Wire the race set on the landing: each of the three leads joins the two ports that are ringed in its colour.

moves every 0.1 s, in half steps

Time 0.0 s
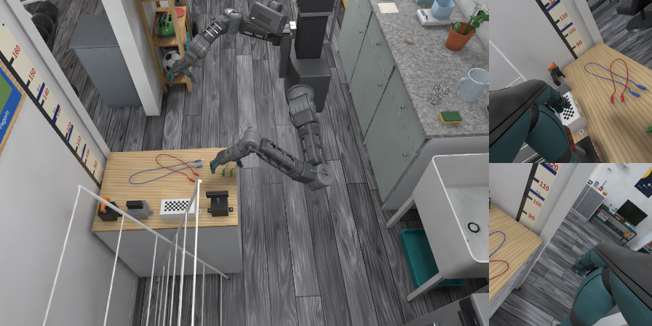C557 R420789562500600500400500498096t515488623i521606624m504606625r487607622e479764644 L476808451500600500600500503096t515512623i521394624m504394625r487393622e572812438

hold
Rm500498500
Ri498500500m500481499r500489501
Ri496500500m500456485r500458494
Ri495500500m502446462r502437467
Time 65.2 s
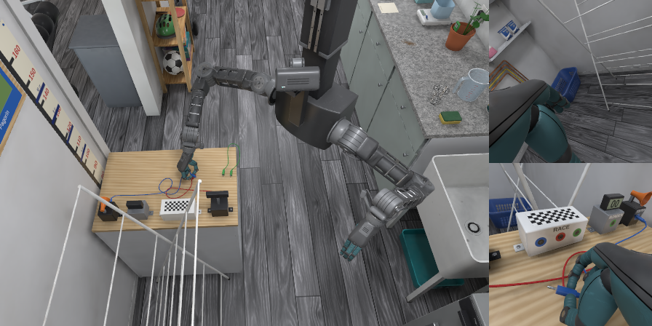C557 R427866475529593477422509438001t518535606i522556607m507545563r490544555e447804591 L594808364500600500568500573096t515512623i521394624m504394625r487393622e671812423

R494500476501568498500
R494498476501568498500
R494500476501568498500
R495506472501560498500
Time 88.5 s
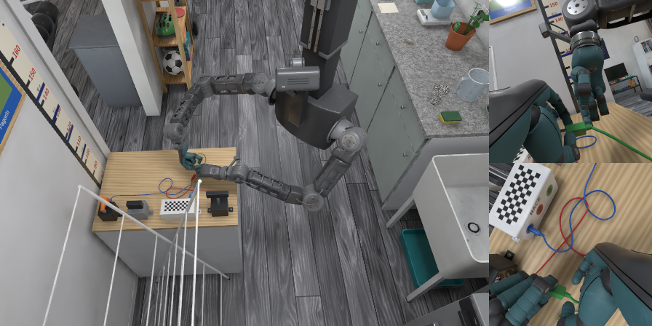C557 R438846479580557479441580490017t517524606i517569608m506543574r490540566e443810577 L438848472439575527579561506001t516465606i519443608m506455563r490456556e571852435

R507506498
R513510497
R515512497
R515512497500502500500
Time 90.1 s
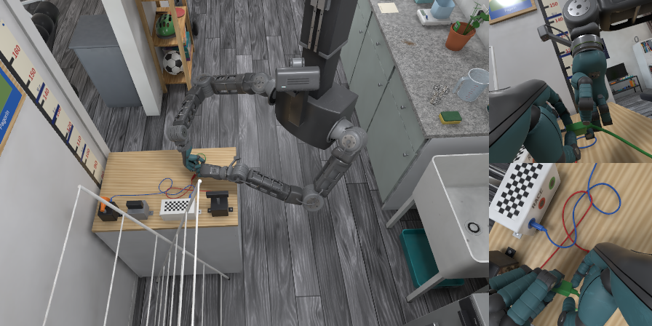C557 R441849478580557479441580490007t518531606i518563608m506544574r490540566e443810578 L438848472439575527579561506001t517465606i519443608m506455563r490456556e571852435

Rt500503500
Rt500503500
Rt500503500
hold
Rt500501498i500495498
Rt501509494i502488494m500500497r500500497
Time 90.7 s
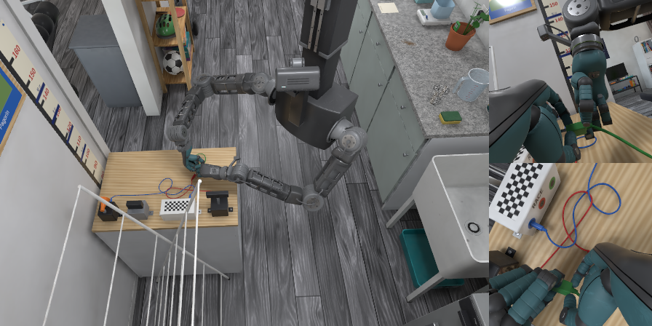C557 R441849478580557479441580490003t518535606i518563608m506544574r490540566e443810578 L438848472439575527579561506001t517465606i519443608m506455563r490456556e571852435

Rt502511493i503486492
Ri503487493m500500497r500500497
Rt501512494i502486493m500500497r500500497
Rt501513493i502485492m500500497
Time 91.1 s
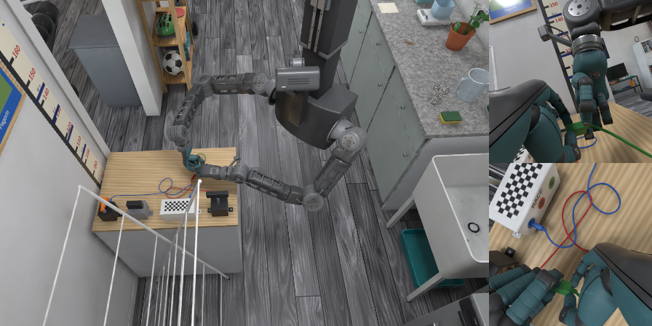C557 R441849478580557479441580490002t518535606i518562608m506544570r490540562e443810578 L438848472440575527579561506001t517465606i519443608m506455563r490456556e571852435

Rm500500497r500500497
Rt501512493i502486492m500500497r500501497
Rt502515491i501483490m500500497
Rt503514492i502484491m500500497r500501497
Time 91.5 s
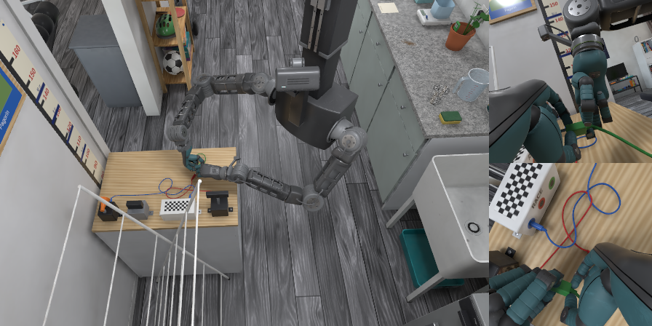C557 R441849478580557479441580490002t517536606i518562608m506544566r490541559e443810578 L438848472440575527579561506001t517465606i519443608m506455563r490456556e571852435

Ri503485491m500500497 Lt504483491
Rt503516490i504483489m500501498r500501498
Rt503519488i504480487r500501499
Rt503522485i505478485m500501499
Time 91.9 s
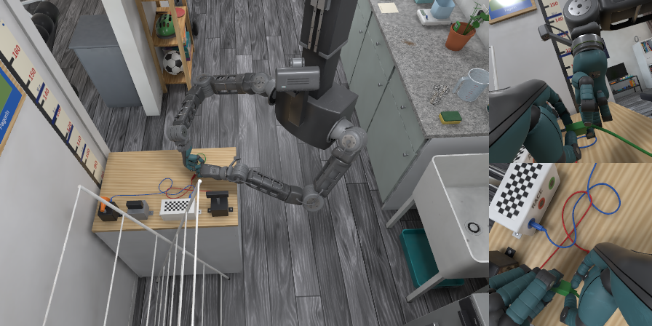C557 R441849478580557479440580490002t517536606i518562608m506544563r490542556e443810578 L438848472440575527579561506002t518465606i519443608m506455563r490456556e571852435

Rt504524483i506476482
Rt505525482i506475481 L500500500
Rt505526481i507474480
hold
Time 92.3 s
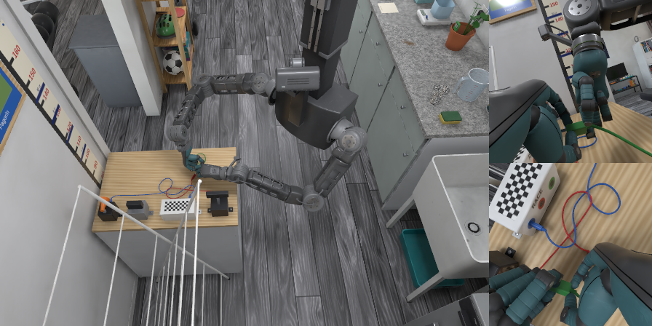C557 R441849478580557479441580490002t517536606i518562608m506545563r490543556e443810578 L438848472440575527579561506002t518465606i519443608m506455563r490456556e571852434

hold
L500500500
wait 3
Rt504524482i506475481 Lt503486493i502515490
Rt504521486i505478485m500501499r500501499 Lt501495498i501505497
Rt503517489i504481488m500501498r500501498 Lt500501500i500499500
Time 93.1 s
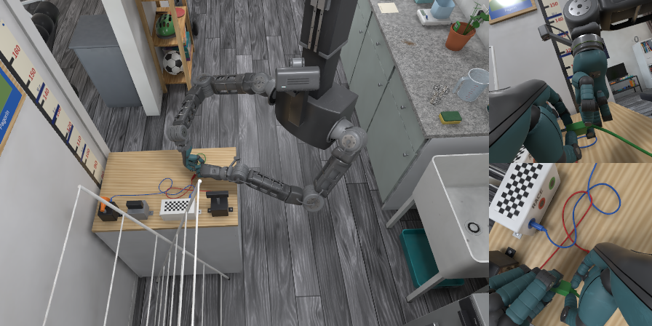C557 R441849478580557479441580490002t517536606i518562608m506546562r490543555e443810578 L438848472440575527579561506002t518465606i520443608m506455563r490456556e571852434

Rt502513493i503485492 Lt500504501i500497500
Lt500506501i499495500
Rm500499501r500500501 Lt500508500i499492499m500501505r500502504
Lt499504499i498494499m500502507r500503506
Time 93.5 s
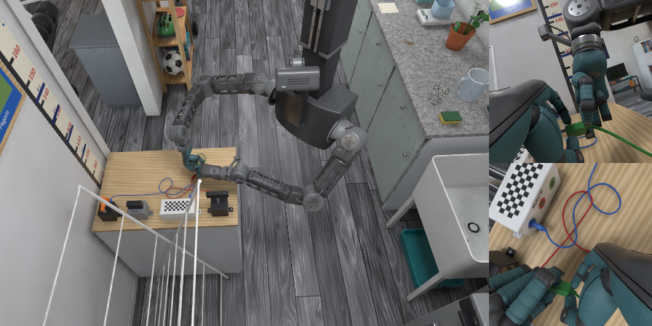C557 R441849478580557479441580490003t517536607i518561609m506545561r490544555e443810578 L438848472439575527579561506012t518473607i519436608m506456565r490458558e571852434

Lt500500499m500502507r500503507
Lt500498500i499500500m500500506r500501505
Lt500499500m500500504r500500504
Lm500500503
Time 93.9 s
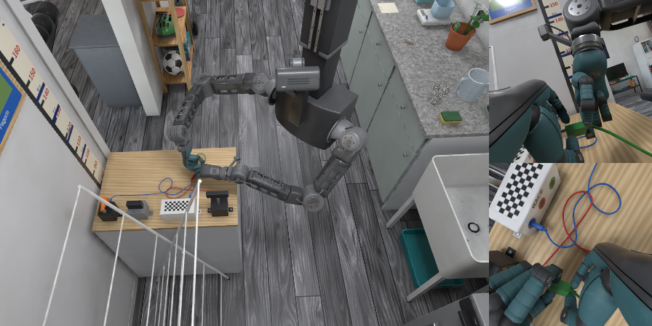C557 R441849478580557479441580490002t517536607i518561609m506545562r490544555e443810578 L438848472439575527579561506011t518472606i517434608m506457573r490460565e571852434

L503496500
R499500502 L507490498
R488504498499500507500 L515482494
R474510494500502518500 L523482491494500500500
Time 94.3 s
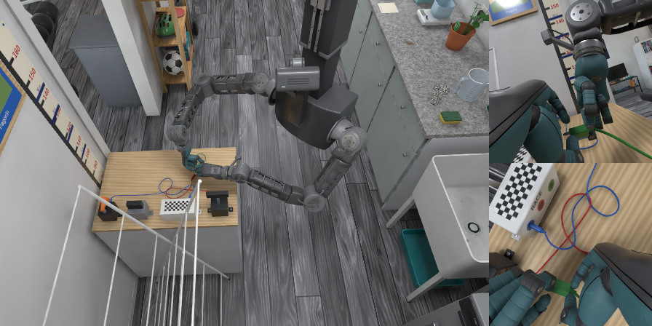C557 R440850478578559479438578490002t517536607i518561609m506545562r490544555e443810578 L440845472439575527579562506011t518472606i517434608m506457574r490460566e572852434

R453518487501502533500 L529500488486500501500
R435526484501504545500 L530524489476498501500
R419534482499504557500 L528550492467498501500
R410538480499506564500t503516490i504483489m500500501 L522564495465498502500
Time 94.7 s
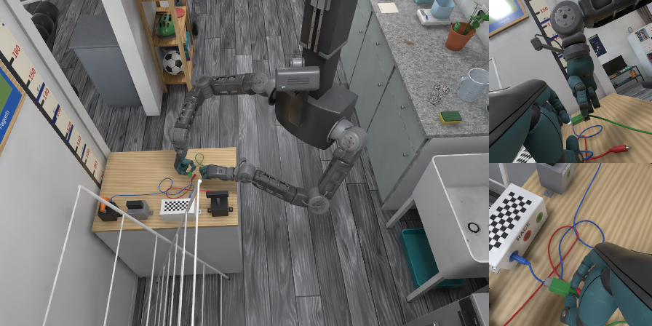C557 R425856474554581477416553492002t517536607i518561609m506545562r490544555e443810576 L446851469438578512578563496011t518472606i517434608m506457574r490460566e577854432

R407540477500506568500t503519488i504481487 L517558496472498502500
R408542475502506567500t504522485i505478485 L513542497480500502500
R418542470501506561500t505524482i506476482 L507520498489500501500
R432542466502504551500t505527480i506474479
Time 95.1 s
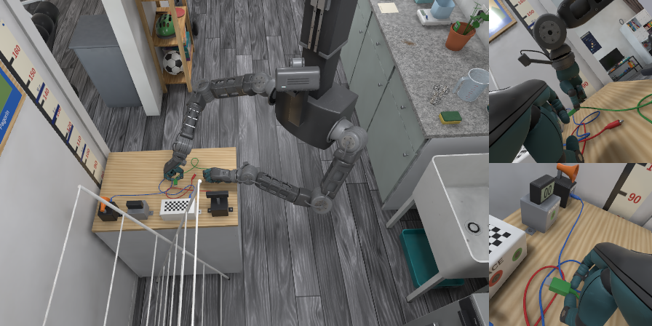C557 R406865469514596477401513496002t518536607i518561609m506545563r490544555e443814572 L448859468437578502577563488011t518472606i517434608m506457574r490460566e581857434

R453540463500504537500t505528478i507473478
R472536461499502523500
R489528467 L500500500
R496518476502500504500t504526480i507474479
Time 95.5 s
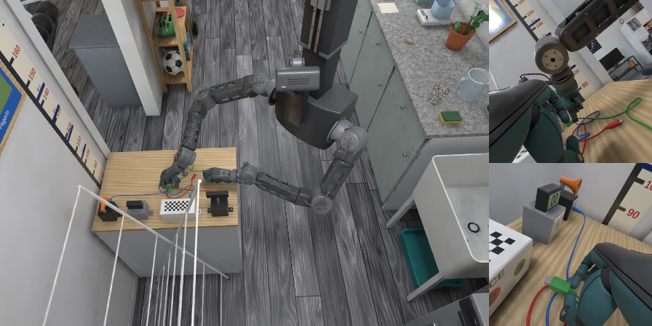C557 R400871462501597477400500497002t518536607i518562609m506545563r490544555e443819564 L448858468437578502577563488011t518472606i517434608m506457574r490460566e581857434

Rt503522484i506477483m500501499
R500502497t502518488i504480487m500501498r500501498
Rt501514491i503484490
Rt501513492i503486491r499500500
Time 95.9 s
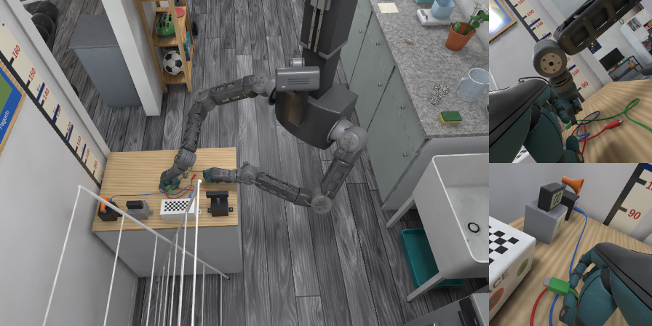C557 R400872461500597478400499497003t518535607i522561609m506546561r490544554e443820562 L448859468437578502577563488011t518472606i517434608m506457574r490460566e581857434

Rm500499501r500500501
hold
hold
hold
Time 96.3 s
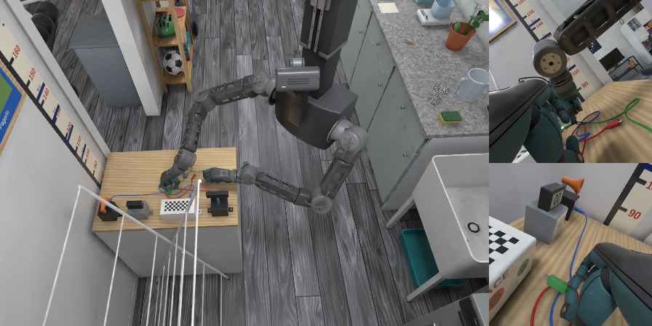C557 R400872461500597477400499497000t519540604i519556605m506545562r490544555e443820562 L448859468437578502577562488011t518472606i517434608m506457574r490460566e581857434

Rt500510494i502490495r500499501
R500500497499500502500
R499498489495502506500
R499496476490502512500t501511494i502488494
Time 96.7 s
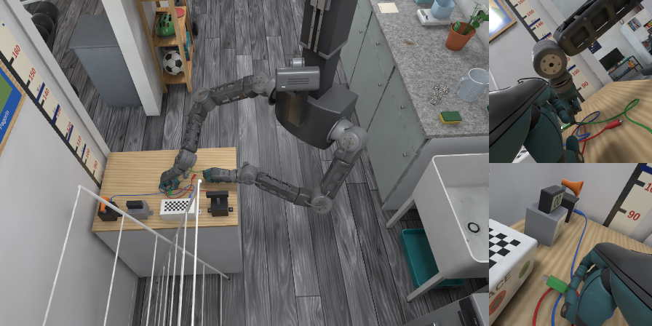C557 R400872460497597475400497498000t519540605i519556606m506545562r490543556e444820562 L448859468437578502577563488011t518472606i517434608m506457574r490460566e581857434

R502496463489500517500e501506483
R506498458490500515500
R504498467494500510500t501513493i503488493
R504498477496502505500
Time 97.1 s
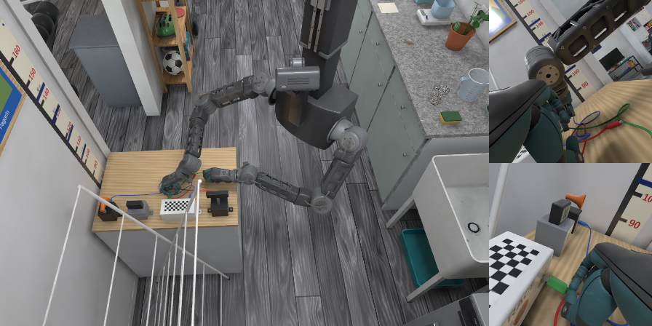C557 R400871453489595470401488498000t518540605i519556607m506545562r490543556e444822558 L448859468437578502577562488011t518472606i517434608m506457574r490460566e581857434

R501496483t501514491i503486491
R503494481t503517489i504483489
Rt503520486i504481486
Rt504522483i505478484
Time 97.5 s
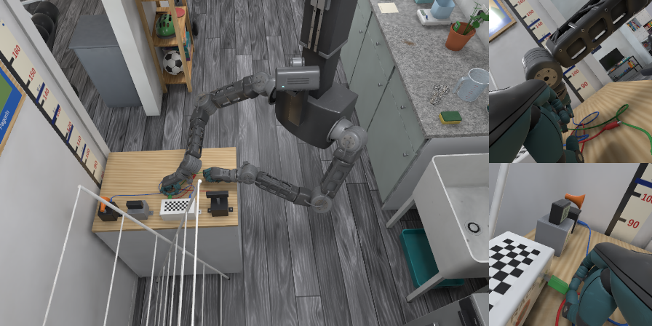C557 R400872453488595470401488499000t517541606i519556607m506545562r490543556e444823557 L448859469437578502577563488011t518472606i517434608m506457574r490460566e581857434

Rt505525480i506476481
Rt505527478i506474479
R501492483i507474478
Rt506527477
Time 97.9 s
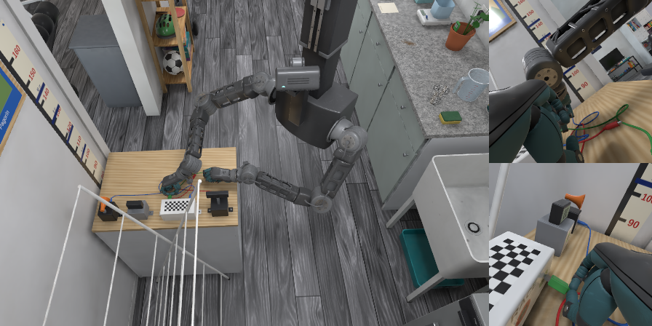C557 R400872453488595470401488499000t517542606i519556608m506545562r490543556e444823557 L448859468437578502577563488011t518472606i517434608m506457574r490460566e581857434

Ri507473477
hold
hold
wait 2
R499492492499500502500
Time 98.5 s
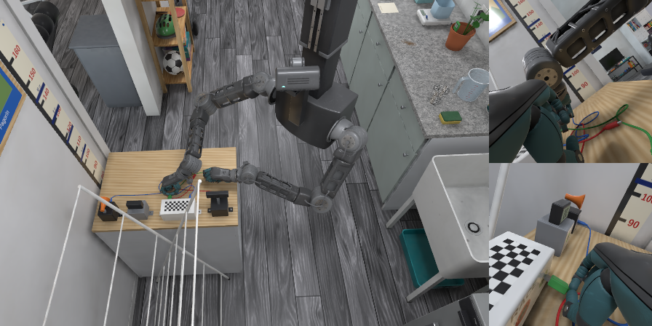C557 R400872453488595470401487499000t517542606i519556608m506545562r490543556e444823557 L448859468437578502577563488011t518472606i517434608m506457574r490460566e581857434

R497494500
R496498505
R497502510
R499502510
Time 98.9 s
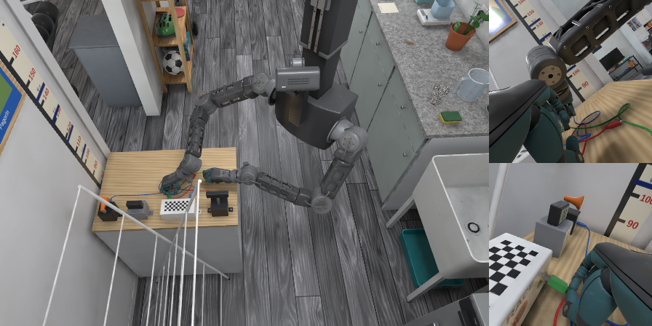C557 R400871454488594469401487499000t518542606i519556608m506545562r490543556e444822558 L448858467437578502577563488011t518472606i517434608m506457574r490460566e582857434

Rt505524480i506475481r500500499
Rt504521484i505478484m500501499r500501498
Rt503517488i504482488m500501498
Rt502514491i503485491m500501499
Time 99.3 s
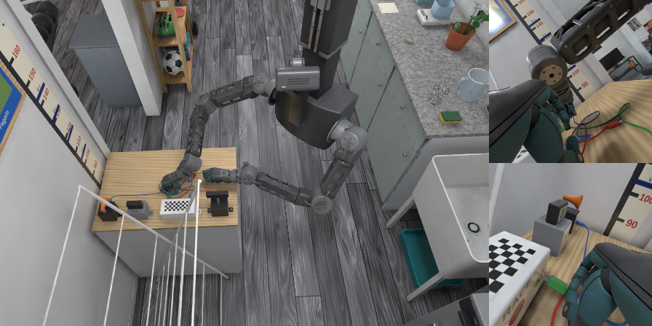C557 R400871454488594469401487499000t517541607i519555608m506546561r490544554e444822559 L448859468437578502577562488011t518472606i517434608m506457574r490460566e581857434

hold
Rm500499501r500500501
hold
hold
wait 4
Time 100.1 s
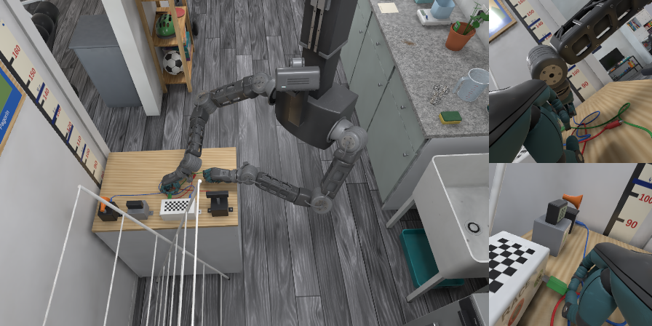C557 R400872454488594469401487499000t518541607i519555609m506545561r490544555e444822559 L448859468437578502577563488011t518472606i517434608m506457574r490460566e581857434

hold
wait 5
R500500500500502500500
R498504496500508500500
R498506493500514500500
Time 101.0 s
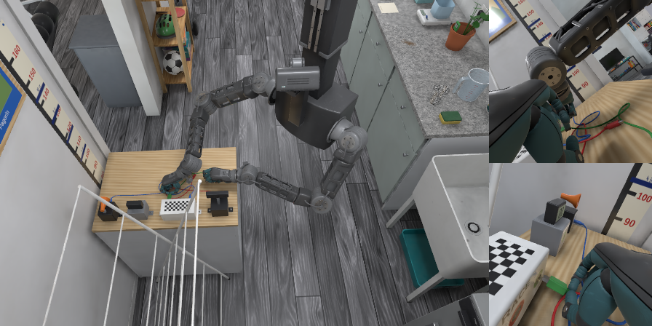C557 R399872454487594470401487503000t517541607i519555609m506545561r490544555e444823558 L448859468437578502577563488011t518472606i517434608m506457574r490460566e581857434

R500504487500512500500
R502500486
R502500488500504500500
R503496487t503518488i504483488m500500501
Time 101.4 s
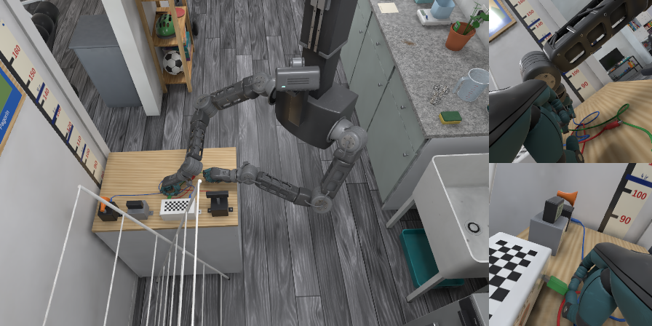C557 R400873453485595471401487508000t517541607i519555609m506545562r490544555e445824555 L448859468437578502577563488011t518472606i517434608m506457574r490460566e581857434

R502496486t503521485i504480485
Rt504523482i505478483
Rt505525480i506476480
Rt506527477i507474477
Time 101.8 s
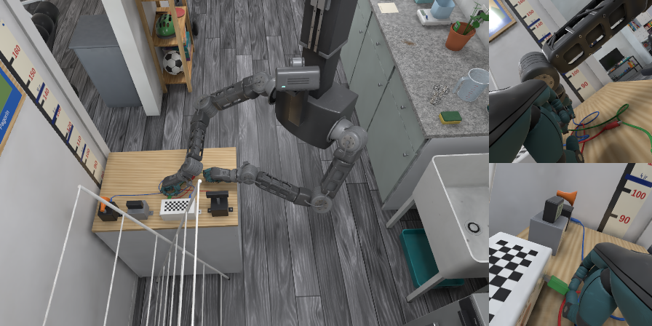C557 R400873453485595471401487509000t517541607i519555609m506545562r490544555e445824554 L448859468437578502577562488011t518472606i517434608m506457574r490460566e581857434

Rt506528476i507473476
hold
hold
hold
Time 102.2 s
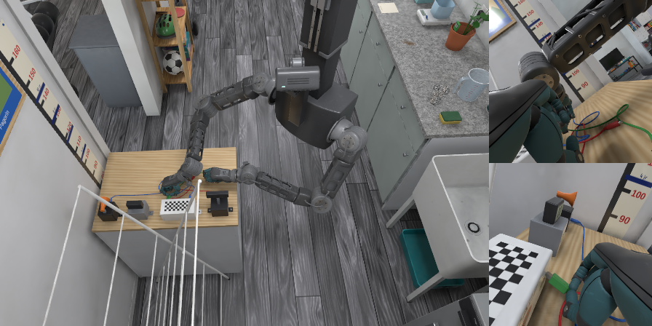C557 R399872452485594471401487509000t517541607i518556609m506545562r490544555e445824554 L448859468437578502577563488011t518472606i517434608m506457574r490460566e581857434

R503498490
hold
hold
R502498491
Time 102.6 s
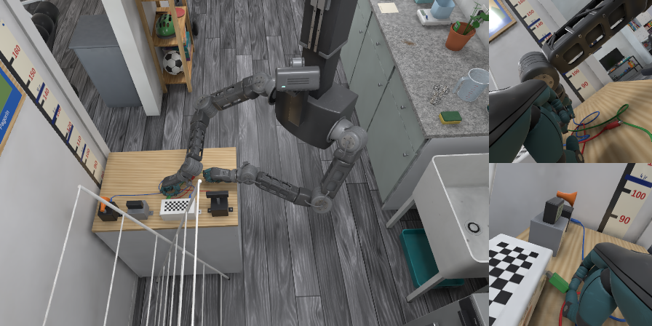C557 R400872452485594471401487509000t517541607i518556609m506545562r490544555e445824554 L448859468437578502577563488011t518472606i517434608m506457574r490460566e581857434

R501498498
R498498506499500502500
R499502510
R503506513
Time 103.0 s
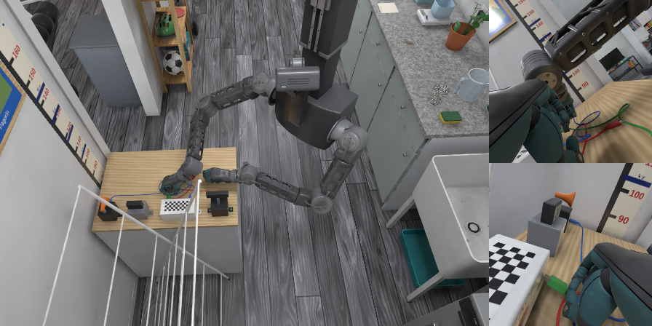C557 R399872453484594470401486509000t517542607i518556609m506545562r490544555e445824555 L448858467437578502577563488011t518472606i517434608m506457574r490460566e582857434

Rt505525479i506474479
Rt504522483i505477483m500501498r500500499
Rt503518487i504481487
Rt502515490i503484490
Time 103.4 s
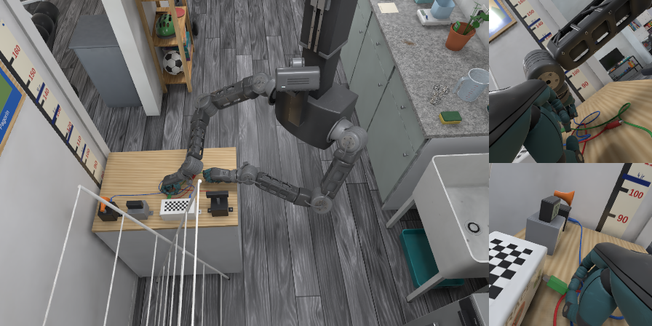C557 R400873454484594470401486509000t517541607i519555609m506546561r490544554e445824557 L448858468437578502577563488011t518472606i517434608m506457574r490460566e581857434

Rm500500501
hold
Rm500499501r500500501
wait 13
R503494500505500497500
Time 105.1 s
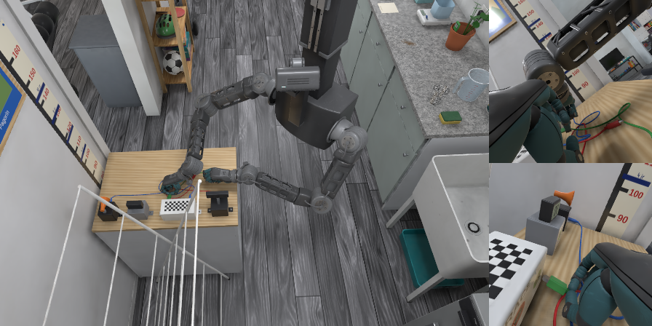C557 R400873454484594470401486509000t517541607i519555609m506545562r490544555e445824557 L448859468437578502577563488011t518472606i517434608m506457574r490460566e581857434

R505488497512502495500
R506488490511502493500
R506494484507502495500
R504498485 L500500500
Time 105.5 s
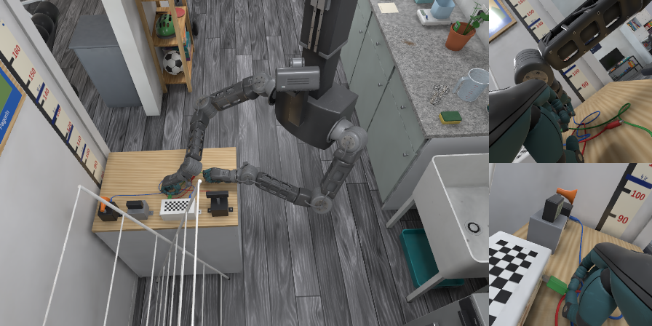C557 R401871453488596477401490510000t517541607i519555609m506545562r490544555e445824552 L448858468437578502577563488011t518472606i517434608m506457574r490460566e581857434

R505498488500502500500
Rt503518487i504481487m500500501
Rt504521484i505479484
Rt505523481i506477481
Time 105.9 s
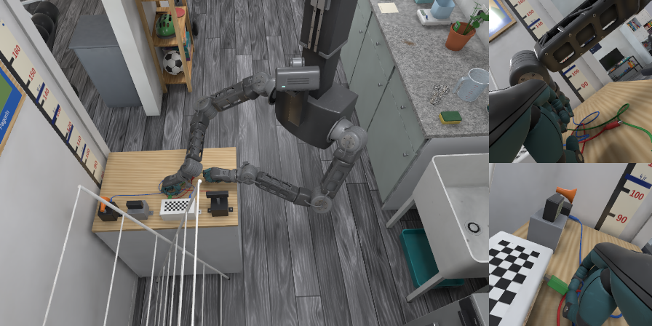C557 R401871453487597477401490511000t517541607i518555609m506545562r490544555e445824551 L448859468437578502577563488011t518472606i517434608m506457574r490460566e581857434

Rt505526479i506475479
Rt506529474i507472474
R500498497
R496498505499500502500e495492509
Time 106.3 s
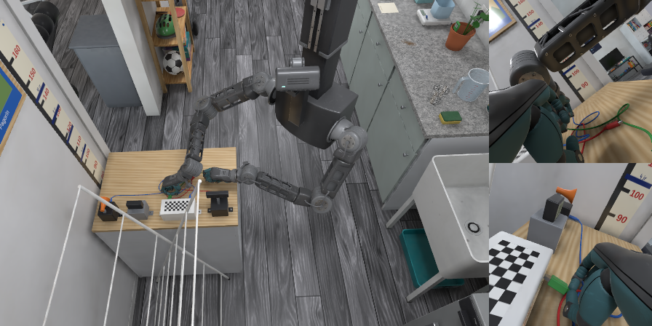C557 R401871453487596477401490511000t517542607i519556609m506545563r490544555e445824551 L448859468437578502577563488011t518472606i517434608m506457574r490460566e581857434

R498500509
R499502510
R501504508t506525479i507474478m500500499
Rt505522483i506476482m500501498r500500499
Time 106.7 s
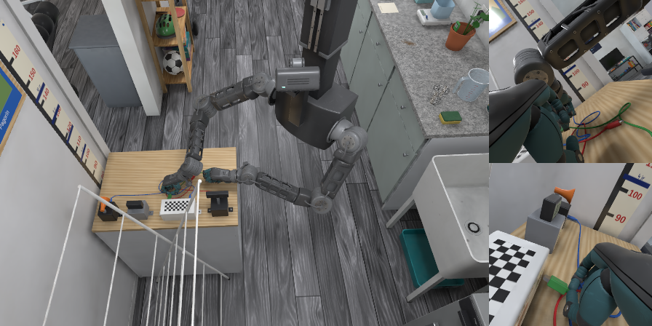C557 R401871454487596477401489511000t517542607i518556609m506545562r490544555e444823553 L448858468437578502577563488011t518472606i517434608m506457574r490460566e581857434

Rt504518487i505480486r500501498
Rt503515490i504483489r500500499
R500498500t503515489m500500501
R499494502508496499500
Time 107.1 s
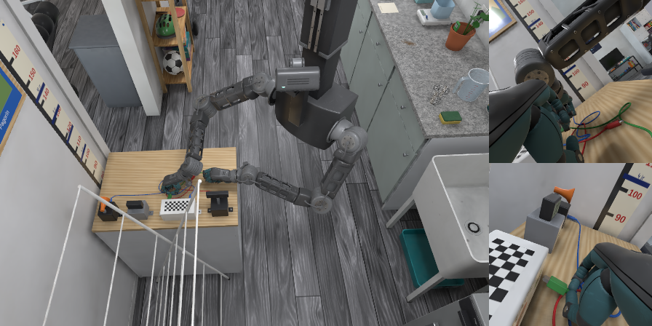C557 R401871455487596477401489511000t517541608i518555610m506546561r490544554e444823553 L448858468437578502577563488011t518472606i517434608m506457574r490460566e581857434

R496490502517490499500t502513491i503486491m500499502r500499502
R495488496524486496500t502514491i503485490
R499490492527486496500
R503494487519490495500t502515490i503484489
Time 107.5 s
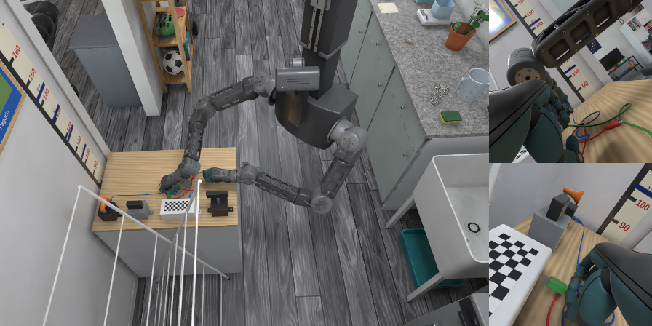C557 R400869455490599490401490501000t517541608i519555610m506545563r490543556e444821549 L448858468437578502577563488011t518472606i517434608m506457574r490460566e581857434

R503496484510496498500t502516489i503483488
R502498486
R502498488499502502500t503517488i504482487
R502498488
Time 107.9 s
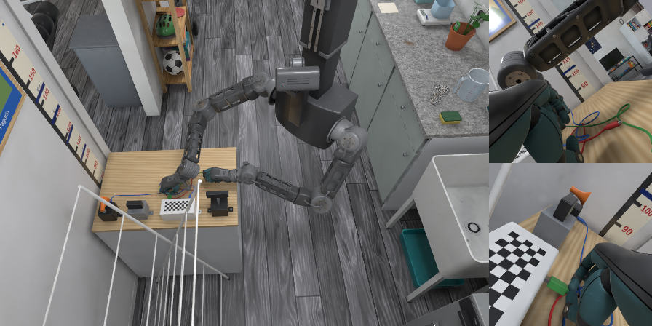C557 R400869453491599495400491500000t517541607i518556610m506545563r490543556e444821546 L448859468437578502577563488011t518472606i517434608m506457574r490460566e581857434

Rt504518487i504481486m500500501r500500501
hold
Rt504519486m500499502r500500501
Ri504480485r500499501
Rt504520485i504479484r500499501
R500496497i505479484m500500501
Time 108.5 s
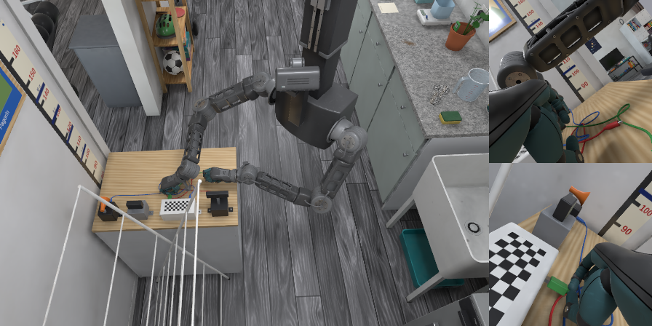C557 R400869453491599495400491500000t516541607i519556610m506544565r490542558e444821546 L448859468437578502577563488011t518472606i517434608m506457574r490460566e581857434

R497496503497500500500t505521484i505478483r500500501
R499500507
R501504511
Rt505522483i506477482m500500499r500501499
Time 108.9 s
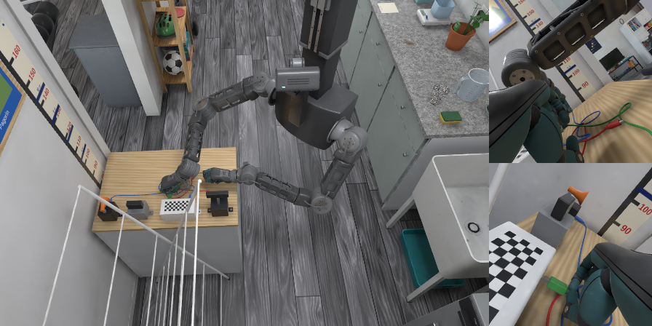C557 R401869455490599493400490500000t516541607i518556610m506544565r490542558e444821548 L448858467437578502577562488011t518472606i517434608m506457574r490460566e581857434

Rt504519486i505480485m500501498r500501498
Rt504516489i504483488m500501498r500501498
Rm500501498
R500500500497500500500
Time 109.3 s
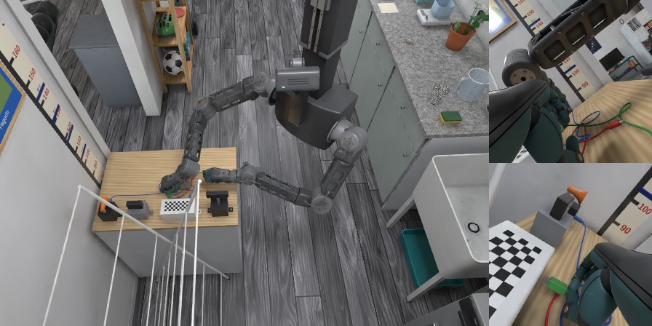C557 R400869455490599493400490500000t516541607i518555610m506545563r490543556e444821548 L448858468437578502577562488011t518472606i517434608m506457574r490460566e581857434

R496502502492502501500
R493506502484502500500
R494512500480502499500
R497514495480502496500
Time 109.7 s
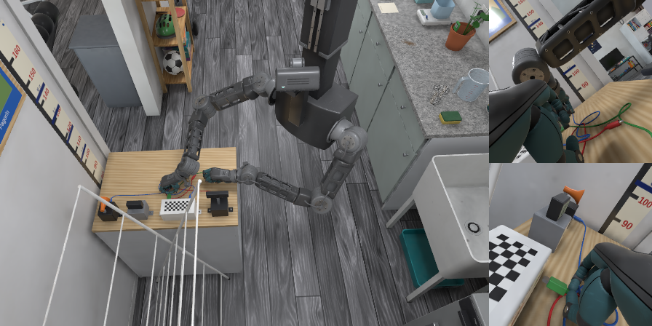C557 R399871455491598483400491503000t517541607i518555610m506545563r490543556e444822552 L448858468437578502577563488011t518472606i517434608m506457574r490460566e581857434

R502508488487502497500
R502502486
R502498486
R503496487499502502500t504517488i504482487
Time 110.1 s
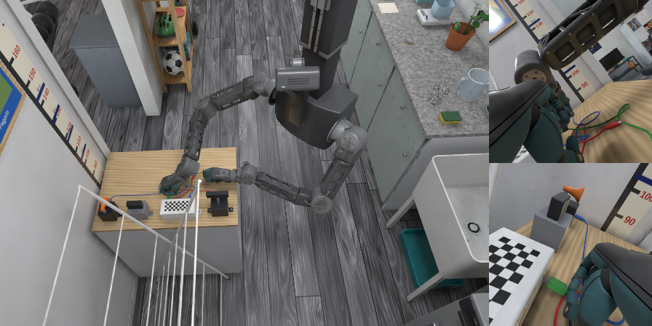C557 R400872453491597479400492504000t516541607i518556610m506545563r490543556e444823552 L448859468437578502577563488011t518472606i517434608m506457574r490460566e581857434

Rt504520486i505479485
Rt505523483i506477482
Rt506525480i506475479
Rt507527477i507473476
R499496489t507529474i508471473
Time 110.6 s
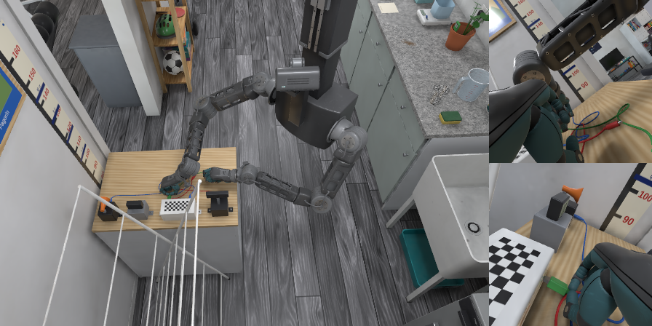C557 R400872453491597479400492505000t516542607i518556610m506545563r490543556e444823551 L448859468437578502577563488011t518472606i517434608m506457574r490460566e581857434

R498496496
R496496505
R496500507499500502500
R499504510t507527476i508472475r500500499
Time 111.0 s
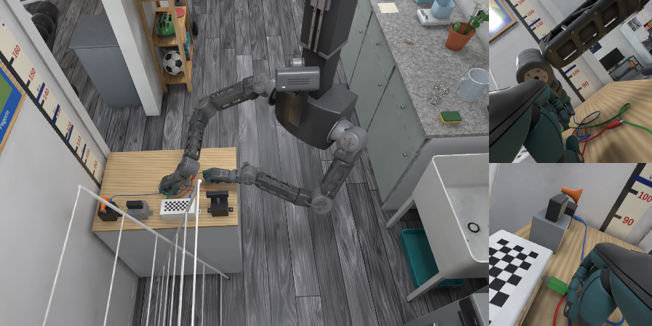C557 R399871454490597478401491505000t516542607i518556610m506545563r490543556e444823553 L448858467437578502577563488011t518472606i517434608m506457574r490460566e581857434

R502504510500500500500t506524480i507474479m500500499r500501498
Rt505520484i505477483m500501498
Rt504517488i504481487
Rt504515489i504483488
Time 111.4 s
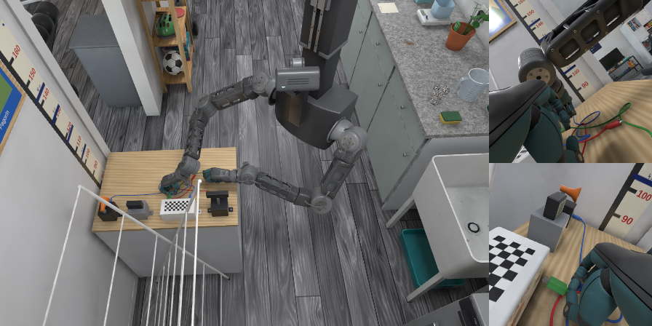C557 R400872455490597478401491505000t516542608i519556610m506546561r490544554e444823554 L448858468437578502577563488011t518472606i517434608m506457574r490460566e581857434

Rm500499501r500500501
hold
R497494500506498502500e495490493
R497488500515496504500
